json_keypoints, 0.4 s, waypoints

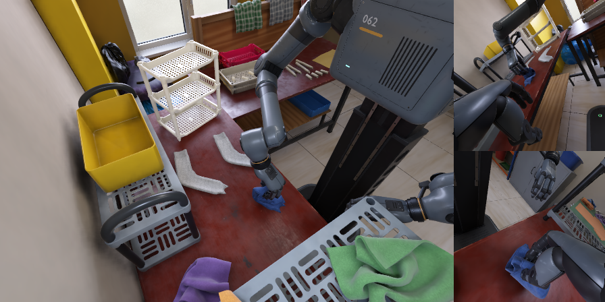R 353 -52 54, 5 -17 -98, -31 93 -18, 10, tips 17 31 123, 24 57 125, 6 58 124, -13 52 121. L 158 177 57, 18 -17 -97, -69 68 -25, 52, tips 17 -12 124, 27 -81 124, 6 -81 124, -16 -82 121. Base. Camera 669 255 743, -30 -59 -75, -87 49 -3
{"right": {"points": [345.9, -31.9, 172.1, 357.1, -66.1, 56.7, 347.9, -38.3, 51.4], "thumb": [16.7, 31.5, 123.4], "index": [24.4, 57.0, 125.0], "middle": [5.6, 58.4, 124.3], "ring": [-13.0, 52.0, 121.1]}, "left": {"points": [136.6, 198.1, 173.4, 133.6, 202.0, 48.2, 183.0, 152.8, 66.2], "thumb": [17.0, -12.4, 123.6], "index": [26.7, -80.9, 124.3], "middle": [5.6, -81.0, 124.4], "ring": [-15.7, -81.5, 121.1]}, "base": [0.0, 0.0, 0.000]}

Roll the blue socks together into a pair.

{"right": {"points": [328.9, 10.4, 162.0, 350.8, -48.3, 58.8, 341.9, -24.9, 47.3], "thumb": [16.8, 33.4, 123.2], "index": [24.4, 56.3, 124.8], "middle": [5.6, 58.3, 123.7], "ring": [-13.2, 52.4, 121.0]}, "left": {"points": [136.8, 198.2, 173.4, 133.6, 202.2, 48.2, 183.2, 152.8, 66.2], "thumb": [17.1, -12.1, 123.5], "index": [26.5, -81.0, 124.3], "middle": [5.6, -81.1, 124.1], "ring": [-16.0, -81.3, 121.1]}, "base": [0.1, 0.0, 0.000]}
